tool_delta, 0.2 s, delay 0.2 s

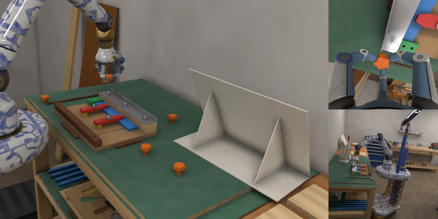R -206 466 1376, 5 99 16, -94 10 -34, 28, tips 0 -23 132, 18 10 132, -19 10 132. Base. Camera 593, 3 39 92, 100 -8 0

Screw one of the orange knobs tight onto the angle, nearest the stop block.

R511513509490513486485t500504498i496497497m505497497 B500500500
